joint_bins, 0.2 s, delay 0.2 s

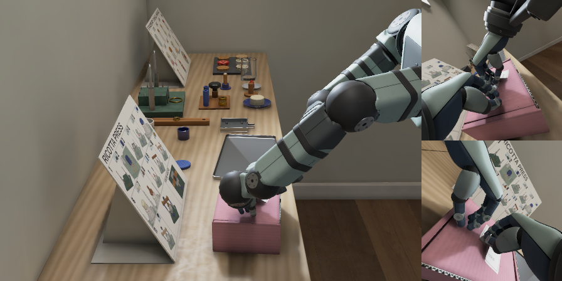R joints 49 -3 102 85 -1 101 -92, 497 89 948, 16 -6 -99, 94 -30 17, 0, tips 14 40 100, 17 47 104, 3 47 105, -10 43 102. L joints 96 31 28 70 -27 -50 -73, 504 143 947, -28 -31 -91, -25 94 -24, 4, tips 13 -32 104, 17 -47 105, 4 -50 105, -11 -49 102. Torso joints 841. Base. Camera 551 1380 1638, 3 -92 -39, -100 -3 -2

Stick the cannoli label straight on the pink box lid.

128 128 128 128 128 128 128 0 127 126 129 128 130 128 128 129 128 128 128 128 127 128 128 127 128 128 128 19 128 132 130 128 125 129 128 128 128 128 128 128 128 128 128 128
